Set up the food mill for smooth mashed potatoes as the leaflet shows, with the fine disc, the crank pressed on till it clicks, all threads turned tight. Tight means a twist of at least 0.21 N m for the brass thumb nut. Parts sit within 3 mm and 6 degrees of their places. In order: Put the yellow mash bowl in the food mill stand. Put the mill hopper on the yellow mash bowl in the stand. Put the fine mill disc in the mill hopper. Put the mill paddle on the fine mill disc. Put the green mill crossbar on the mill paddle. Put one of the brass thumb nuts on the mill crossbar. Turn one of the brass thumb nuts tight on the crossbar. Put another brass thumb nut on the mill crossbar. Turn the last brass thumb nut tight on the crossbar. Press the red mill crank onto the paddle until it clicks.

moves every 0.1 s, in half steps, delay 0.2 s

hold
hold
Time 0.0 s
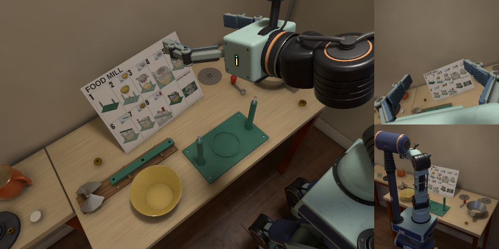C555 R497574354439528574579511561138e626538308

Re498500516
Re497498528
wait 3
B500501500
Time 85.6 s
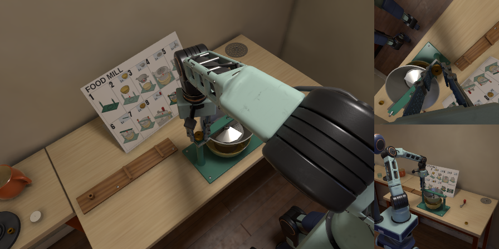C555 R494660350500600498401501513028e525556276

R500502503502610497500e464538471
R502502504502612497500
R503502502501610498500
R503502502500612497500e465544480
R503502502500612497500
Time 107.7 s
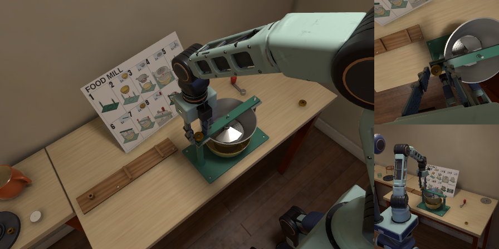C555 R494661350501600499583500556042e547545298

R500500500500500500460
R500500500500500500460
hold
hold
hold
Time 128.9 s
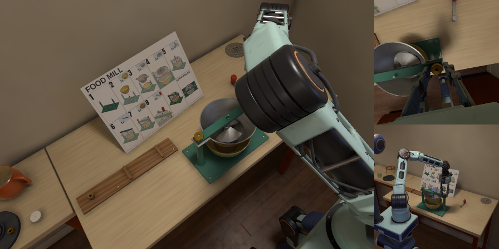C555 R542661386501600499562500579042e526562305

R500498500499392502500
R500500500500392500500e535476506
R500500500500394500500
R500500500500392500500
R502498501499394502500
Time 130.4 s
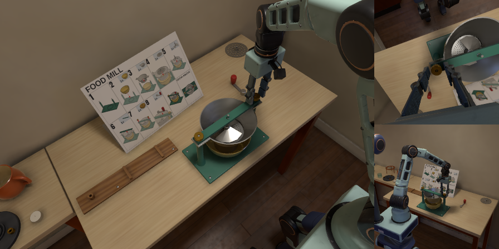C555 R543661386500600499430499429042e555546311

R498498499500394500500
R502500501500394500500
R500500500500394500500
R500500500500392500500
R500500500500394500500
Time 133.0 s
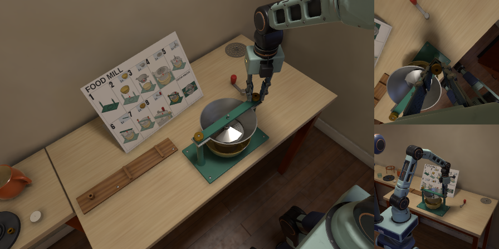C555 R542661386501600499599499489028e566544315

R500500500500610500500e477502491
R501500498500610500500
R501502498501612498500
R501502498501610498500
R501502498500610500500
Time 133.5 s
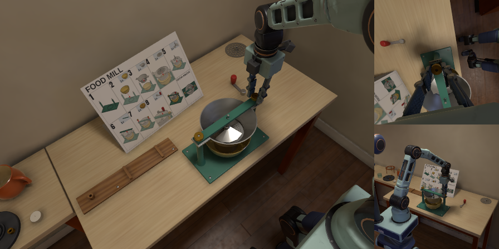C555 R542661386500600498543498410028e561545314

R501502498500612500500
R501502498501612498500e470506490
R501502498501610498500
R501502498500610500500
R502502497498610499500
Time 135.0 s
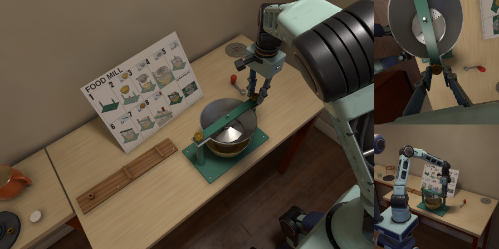C555 R543661386500600499454501589028e537553307

R500502497498610499500e453534493
R500502497498610499500
R500502497498612499500
R500502497498612499500
R500502497498610499500
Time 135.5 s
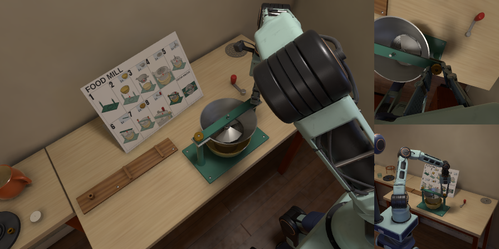C555 R543661386500600500554500584028e526561305

R500502497498608499500e460544500
R500502497498608499500
R500502497498588499500
R500502497498562499513
R500502497498534499500
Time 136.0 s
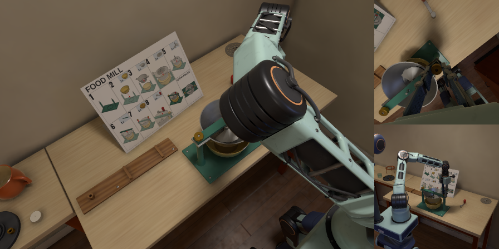C555 R542661386500600499600500500028e517571304

hold
hold
R502500501500496500500
R502500501500478500500
R502500501500454500500
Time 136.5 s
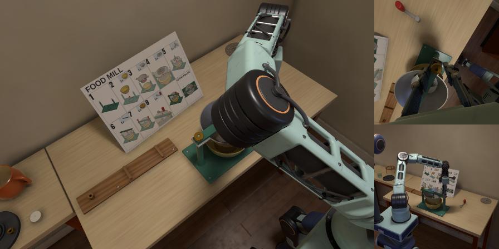C555 R542661386501600499598499479041e516573305

R500500500499426502500e519476501
R500500500499404502500
R500500500500394500500
R500500500502392501500
R500500500499392502500e536466502
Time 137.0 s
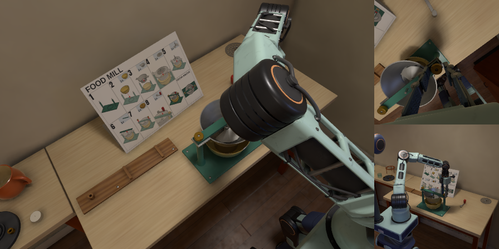C555 R542661386500600498592500539041e522566305

R502498501500392500500
R499498502500392500500
R500498500499394502500
R500500500499394502500e537472507
R500500500502394501500
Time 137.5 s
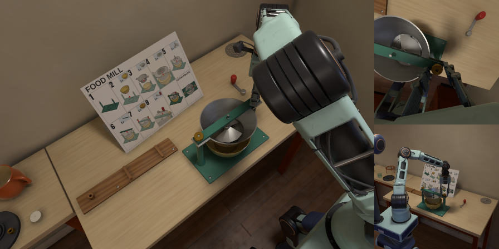C555 R542661386501600499525501597041e530558306

R500500500502394501500
R500500500499392502500
R502500501499392502500
R500498500500392500500e530486507
R500498500500392500500
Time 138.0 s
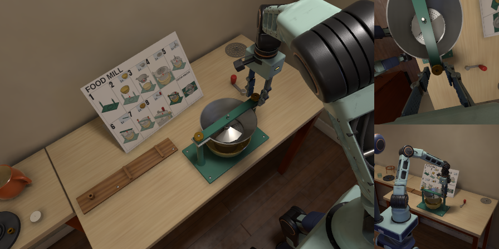C555 R543661386500600499425501566041e543550309

R498500499500394500500
R502500501500394500500
R502500501500394500500
R500500500500394500500
R500500500500390500500
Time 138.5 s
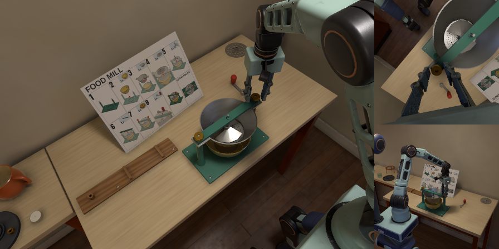C555 R543661386501600499404500472041e551547311

R500500500499392502500e520496507
R500500500499394502500
R498500499500394500500
R502498501500396500500
R500500500500394500500
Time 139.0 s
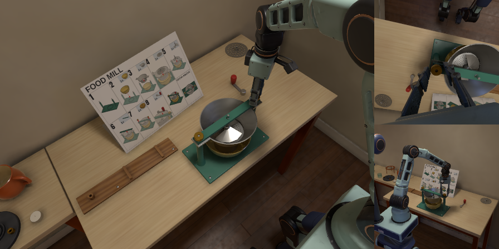C555 R542661386500600498464498407041e556546312

R500500500500392500500
R500500500500394500500
R500500500500394500500
R500500500500394500500
R500500500500394500500
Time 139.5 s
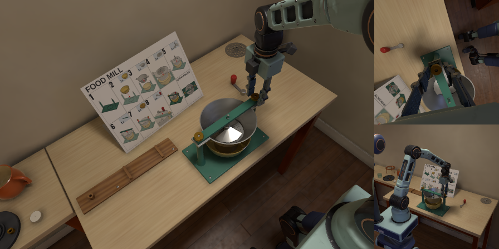C555 R543661386501600499567499426041e564545315

R500500500500394500500e514500505
R500500500500400500500
R500500500500436500500
R500500500499476502500
hold
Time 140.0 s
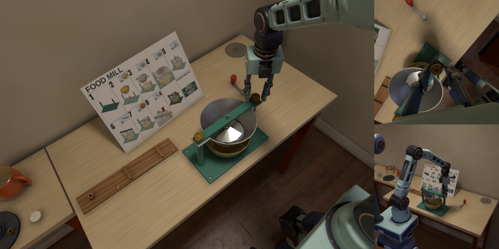C555 R542661386501600499599499511041e568544316

R500500500
R500500500500502500460
hold
hold
hold
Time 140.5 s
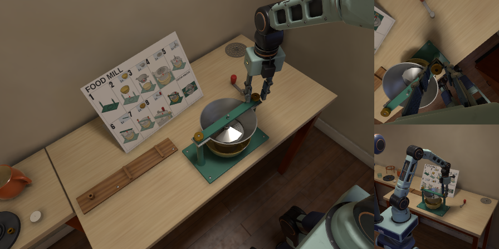C555 R542661386500600499599500515040e568544316

hold
hold
R500500500500504500500
R500500500500522500500
R500500500500548500500
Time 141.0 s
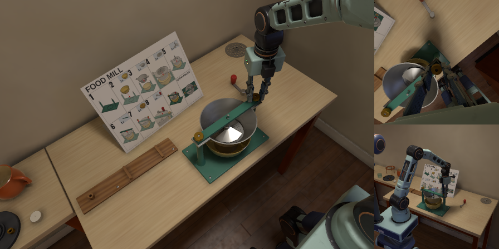C555 R542661386500600499599500514028e568544316

R500500500501578498500
R500500500500598500500
R500500500500608500500
R500500500500608500500e473502493
R500500500500610500500
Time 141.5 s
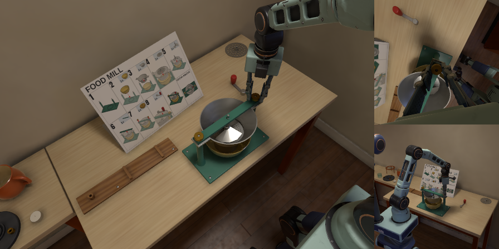C555 R542661386500600499588499452028e565544315

R501500498500612500500
R501500498500610500500
R501500498498612499500
R501500498498612499500
R501500498498610499500
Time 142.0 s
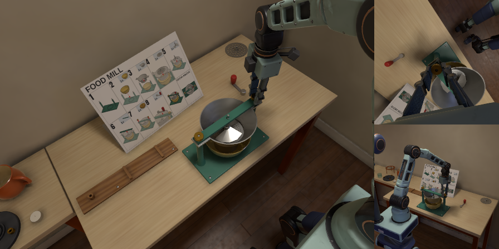C555 R542661386500600499503499400028e559545313

R501500498498612499500e470508490
R501500498498610499500
R501500498498610499500
R502502497498610499500
R501502496500610500500
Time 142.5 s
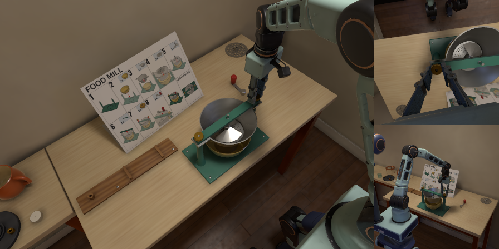C555 R542661386500600499415500447028e552547311

R501502496498610499500e465514490
R501502496498610499500
R501502496498610499500
R500502497498612499500
R500502497498610499500e457522491
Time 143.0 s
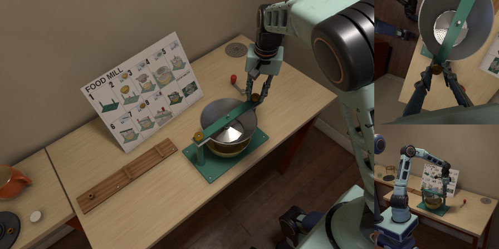C555 R543661386500600499411500546028e543550309

R500502497498610499500
R500502497500610497500
R500502497500612497500
R500502497498610499500e453534493
R500502497498612499500
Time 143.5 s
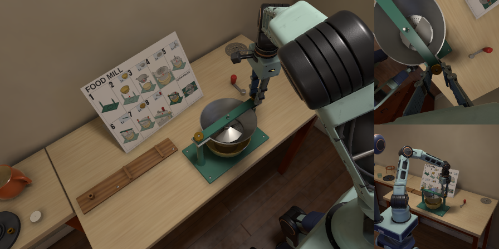C555 R543661386500600499494501600028e533556306

R500502497498612499500
R500502497498610499500
R500502497498608499500
R500502497498610499500e460544498
R500502497498606499500
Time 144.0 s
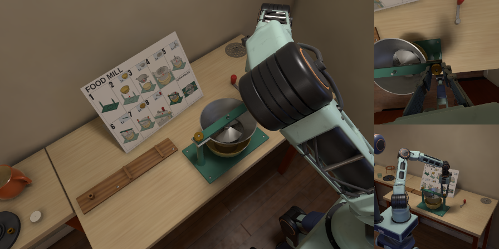C555 R543661386500600499583500555028e522565305

R500502497498586499500
R500502497498562499514
R500502497498534499500
hold
hold
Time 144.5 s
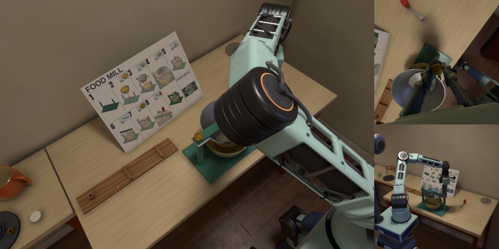C555 R542661386500600499598500480036e516573305

R502500501500496500500
R502500501500478500500
R501500498500454500500
R500500500500426500500e517476500
R502500501500404500500
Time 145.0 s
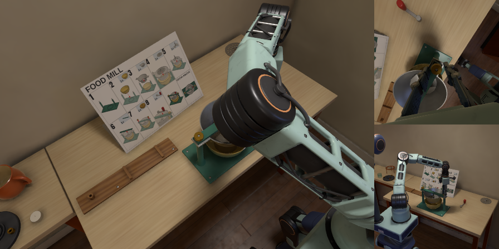C555 R543661386500600499599500490042e517571305

R500500500500394500500
R500500500500392500500
R500500500499392502500e535466503
R500500500499394502500
R500500500502394501500
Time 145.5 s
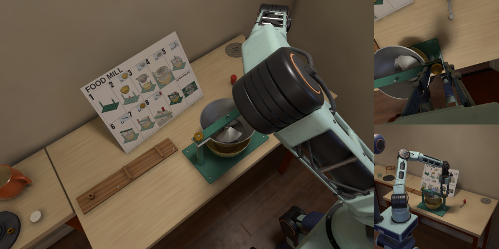C555 R543661386501600499568500573042e526562306

R500500500502394501500
R500500500500392500500
R502498501500392500500e536478509
R500498500499392502500
R498500499499394502500
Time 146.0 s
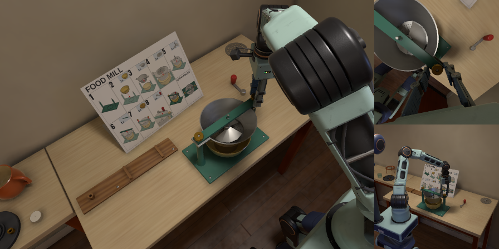C555 R543662386501600499486501599042e535555307

R499500502500392500500
R500500500500392500500
R500498500500396500500
R502498501499394502500e527490507
R500500500499392502500
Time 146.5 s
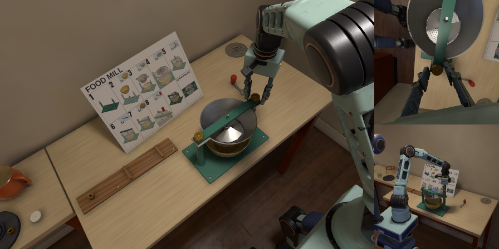C555 R542662386501600499405501531042e546549309

R500500500500392500500
R500500500500394500500
R500500500500394500500
R500500500500394500500
R500500500500392500500
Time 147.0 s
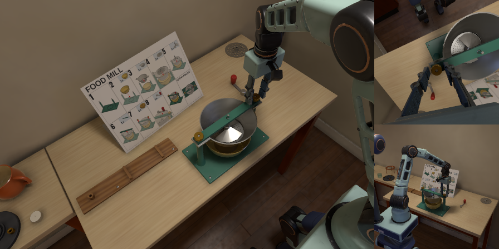C555 R543661386501600498423500436042e554546312

R500500500499392502500
R500498500499392502500
R502500501500394500500e515496506
R500500500500394500500
R500500500500394500500
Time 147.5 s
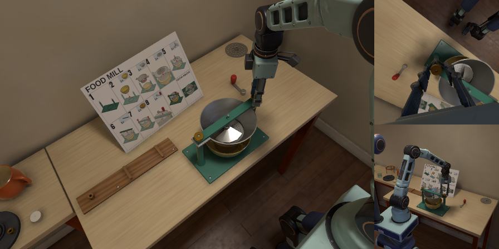C555 R542661386500600498503498400042e560545313

R502500501500394500500
R500500500500392500500
R500500500500392500500
R500500500500392500500
R500500500499400502500
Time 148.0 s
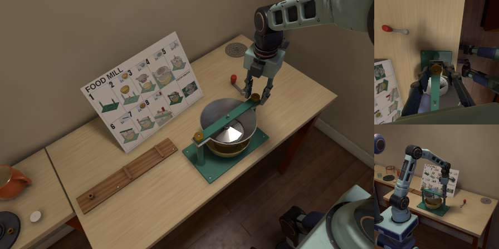C555 R542661386501600499591499458042e566544316

R500500500499440502500
R500500500500478500500
hold
hold
R500500500500500500460
